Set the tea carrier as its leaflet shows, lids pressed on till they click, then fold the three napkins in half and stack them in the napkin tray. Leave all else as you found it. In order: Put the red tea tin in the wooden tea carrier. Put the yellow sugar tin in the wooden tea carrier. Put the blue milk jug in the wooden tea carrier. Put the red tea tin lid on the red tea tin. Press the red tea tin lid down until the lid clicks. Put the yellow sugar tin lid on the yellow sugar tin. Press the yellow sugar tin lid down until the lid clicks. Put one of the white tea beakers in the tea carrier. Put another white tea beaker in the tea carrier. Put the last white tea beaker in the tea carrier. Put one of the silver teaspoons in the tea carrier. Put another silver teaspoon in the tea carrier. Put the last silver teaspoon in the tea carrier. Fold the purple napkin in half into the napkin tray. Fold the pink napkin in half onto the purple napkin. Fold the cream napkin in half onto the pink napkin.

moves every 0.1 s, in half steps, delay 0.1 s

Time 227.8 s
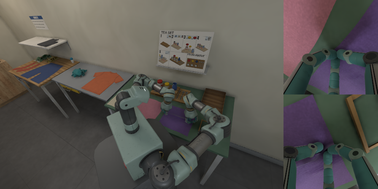C542 R566719402514599492500492400015t500475645i511502645m489501645e572643340 L517720430486599508586508551009t500521642i506507643m494506643e472655471

R494502500t500504501i498500501m502502501 L503498497t500498502i504493502m496494502
Rt500505500i497498500 L505500498t500498501
Rt500505500i495497500m504497500 L504500495t500497501i497501500m502501501
R496502499t500505500m504496500 Lt500496501m502502500
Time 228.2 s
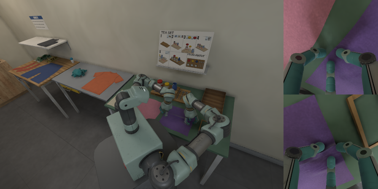C542 R565719403514599492500492400026t500478647i517510647m483512647e572643341 L518719430486599508586508551022t500520646i517491647m485491646e473655471

R496502499t500505500i495497500m504495500 L502500494i495502500m504503500
R496504499t500505500i495497500m505496500 L502502494t500495500i495502500m504503500
R495504496t500506500i495497500m505496500 Lt500494500i495503500m504503500
R495504496t500505500i495497500m505496500 L500502494i495503500m505503500
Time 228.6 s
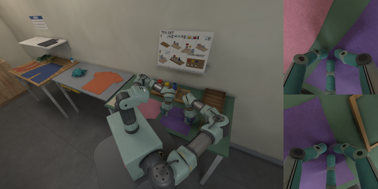C542 R565719403513599492500492400015t500483647i512507647m487508647e571643341 L518719430487599508586507551013t500516647i512493647m488493647e473655471

Rt500506499i495497499m505495499 L500502494t500494500i495503500m505503500
Rt500506499i495497499m505495499 Lt500494500i495503500m505503500
Rt500505500i495497500m505495499 Lt500494499i495503499m505503499
R503502499t500505500i495497500m505496500 Lt500493499i494503499m506503499
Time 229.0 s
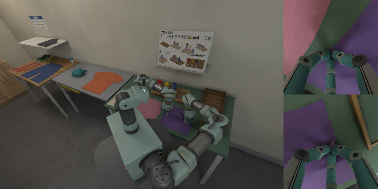C542 R564719403513599492500492400003t500489647i507504647m492506647e571643341 L519719430487599508586507551002t500511647i507496647m493496647e474655471

R501502498t500501500i494496499m505496499 Lt500499499i493504499m506503499
Rt500500499i498497498m504496499 Lt500493496i490505494m509505494
Rt500515492i482488487m517489488 Lt500480488i474514480m524513481
Rt500527484i469481472m529481474 Lt500469479i463520464m535519466
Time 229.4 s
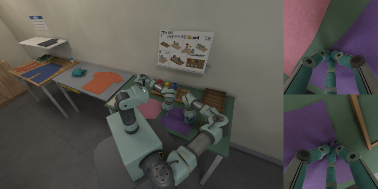C542 R564719403513599492500492400001t500489648i506504649m494505648e571643341 L519719429487599508586508551000t500509647i506498649m494498648e474655471

Rt500534475i461477457m537477459 Lt500468476i461522459m538521460
Ri461476458m537477460
Rt500533476 Li462522459
hold
Rt500530479i464477463m534479465 L498498499
Rt500518489i478486481m520486482 L498496499
R503502499t500502497i498497495m501497496 L498490499t500472480i465520464m535520465
R504502500t500496499i506502498m494501499 L498486499t500485490i479512482m521512483
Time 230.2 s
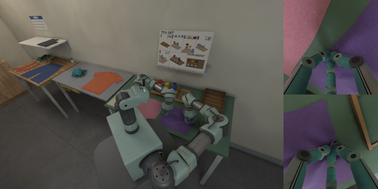C542 R564719403513599492500492400000t500491647i505505648m495505647e571643341 L519719429486599508586508551000t500506646i505497648m495498647e474655471

R504500500t500494500i508502499m492502500 L498484499t500502498i500501495m501500496
R504498500t500494501i508503500m492502500 L496486499t500510500i510495499m491494500
R504498501t500492502i506503501m491503501 L496490499t500508501i508496500m493494501
R504498501t500493502i503502501m492503501 L496492500t500510501i509495501m491494501
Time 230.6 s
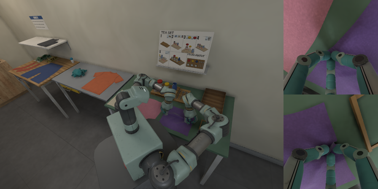C542 R565719403513599492500492400011t500487645i513507646m488507646e571643342 L518717430486599508586508551006t500512645i510495646m491495646e474654471

R504498501t500491502i502501501m492504501 L496494500t500508501i507496501m492495501
R504500501i501501500 L496496500t500506500i506497500m494497500
R504500501t500490502i503502500m493504501 Lt500506500i506496500m494497500
R504500500 L496498500t500503500i503497500
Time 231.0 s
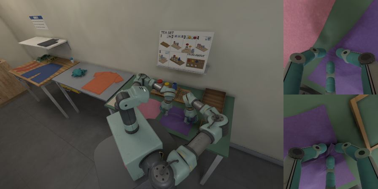C542 R566719404513599492500492400022t500482646i515509647m482510646e571643342 L518717430486599508586508551026t500521647i518490647m482489647e473653471

R504500500t500490501i503502500m494504501 Lt500504500i504497500m495498500
R506500500t500491501 L496496500t500503500
R506500502t500490501i503502500m495504501 L496496500t500505500i505497500m496498500
Lm497498500
